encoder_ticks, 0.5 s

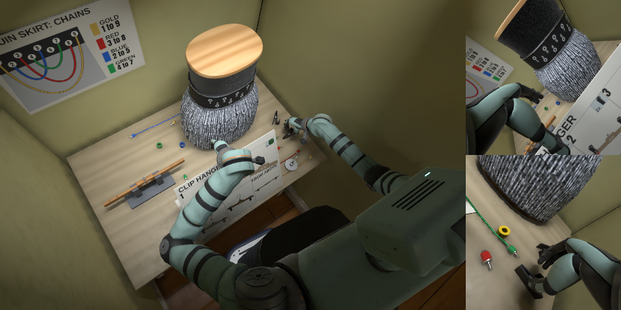R joints 20 23 -12 71 42 -55 12, 523 -277 753, 0 0 -100, 98 20 0, 28, tips 13 19 105, 18 60 105, 3 60 106. L joints 39 31 -32 127 76 -140 108, 429 126 1031, 0 0 -100, -100 0 0, 81, tips 13 10 103, 18 -89 104, 3 -90 105. Torso joints 327. Base. Camera 112 330 1890, 33 -26 -91, -45 -89 9
2277,2305,1907,2854,2527,1426,2181,28,13,19,105,18,60,105,3,60,106,2486,2401,1688,3498,2918,456,3273,81,13,10,103,18,-89,104,3,-90,105,327,0,0,2048

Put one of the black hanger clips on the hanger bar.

2294,2293,1890,2756,2520,1517,2124,28,13,19,105,18,60,105,4,60,106,2486,2401,1688,3498,2918,456,3273,81,13,10,103,18,-89,104,3,-90,105,327,0,0,2048
